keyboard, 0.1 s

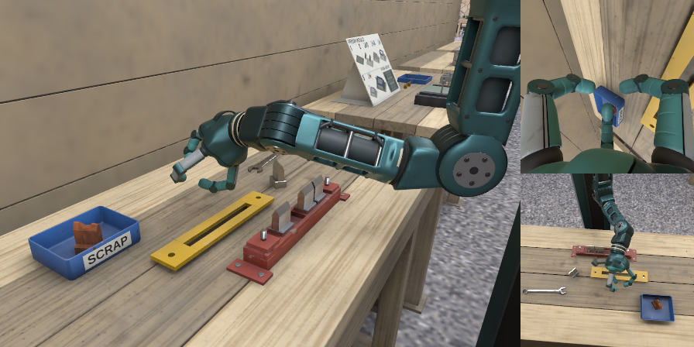R -134 302 679, -66 72 23, 26 51 -82, 39, tips 0 -28 136, 24 14 136, -24 14 137. Base. Camera 389, 0 40 92, 100 -1 0

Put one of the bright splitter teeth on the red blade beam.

> d20 w17 k2 e5 x1
